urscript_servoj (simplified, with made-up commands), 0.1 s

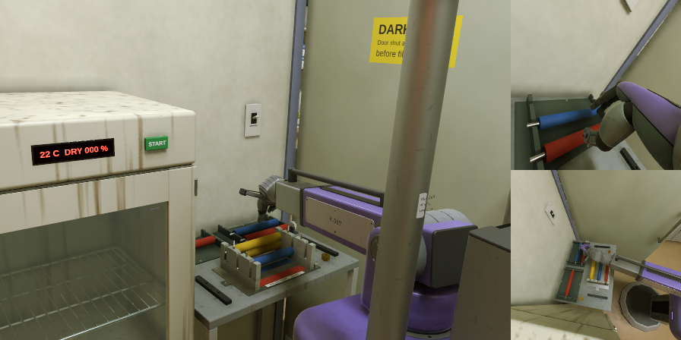R joints 6 82 139 -35 -33 55, 822 -127 99, 35 -4 -93, 75 -59 31, 37, tips 15 22 122, 24 73 123, 6 74 123, -8 31 78, -18 32 70. Torso joints 695. Base. Camera -418 602 652, 84 -47 -26, -48 -88 5
servoj([0.1072, 1.4246, 0.139, -0.6051, -0.5698, 0.9665])
rq_move(155)
set_thumb([0.015, 0.022, 0.122])
set_index([0.024, 0.073, 0.123])
set_middle([0.006, 0.074, 0.123])
set_ring([-0.008, 0.031, 0.078])
set_little([-0.018, 0.032, 0.070])
set_torso([0.695])
set_base([0.000, 0.000, 0.0000])

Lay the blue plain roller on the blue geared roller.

servoj([0.1550, 1.4309, 0.156, -0.3084, -0.4911, 0.5157])
set_ring([-0.008, 0.031, 0.077])
set_little([-0.018, 0.033, 0.071])
set_base([0.000, 0.000, -0.0001])
